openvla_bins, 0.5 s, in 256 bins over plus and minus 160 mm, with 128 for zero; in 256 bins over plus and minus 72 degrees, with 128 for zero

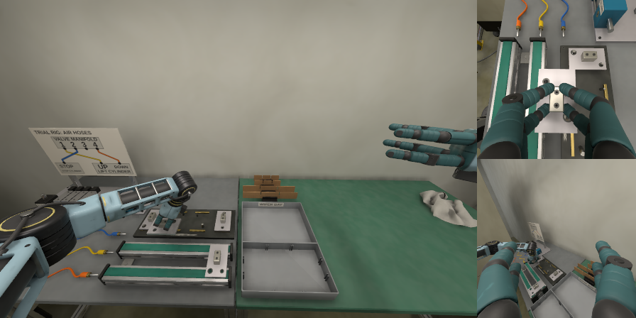R 320 -40 323, -77 -26 58, 63 -23 74, 112, tips 19 -66 131, 19 66 131, -19 66 131, -19 -66 131. L -292 244 620, -51 73 45, 3 -51 86, 5, tips 19 11 129, 19 -10 129, -19 -16 131, -19 16 131. Base. Camera 1515, 0 -86 -51

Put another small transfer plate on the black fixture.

128 128 128 128 128 128 255 128 128 128 128 128 128 128 128 128 128 128 128 161 117 152 129 179 158 0 128 128 128 128 128 128 128 128 128 128 128 128 128 128 128
